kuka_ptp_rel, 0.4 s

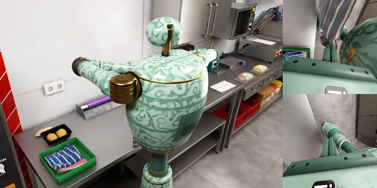R joints 59 79 -73 135 126 -113 1, 230 -325 379, -26 1 -97, -97 -1 26, 1. L joints 92 8 -105 113 126 -86 37, 231 -22 381, -26 0 -96, -96 -1 26, 2. Torso joints 720. Base. Camera -669 768 1105, 64 -59 -48, -67 -75 3

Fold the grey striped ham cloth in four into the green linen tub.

R: PTP_REL {A1 -0.05, A2 0.71, A3 0.20, A4 -0.33, A5 0.17, A6 0.07, A7 -1.05}
R: GRIP(0.0)
L: PTP_REL {A1 0.05, A2 0.73, A3 -0.12, A4 0.66, A5 -0.17, A6 0.05, A7 -0.09}
L: GRIP(0.0)
